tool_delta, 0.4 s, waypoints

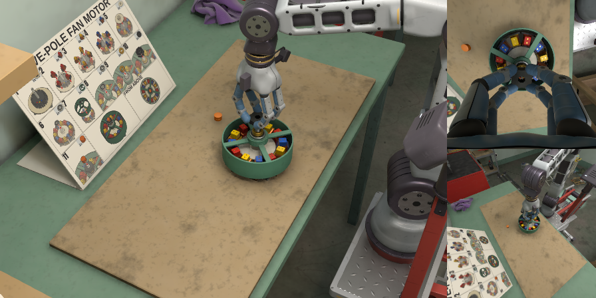R 63 862 993, 0 100 0, 73 0 -69, 12, tips 18 -14 146, 18 14 146, -18 15 145, -18 -14 146. Base. Camera 1005, -1 70 72, 100 1 0

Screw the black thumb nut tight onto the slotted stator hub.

R501500516500500501488t500509496i500486494m500487495r500514494 B500500500
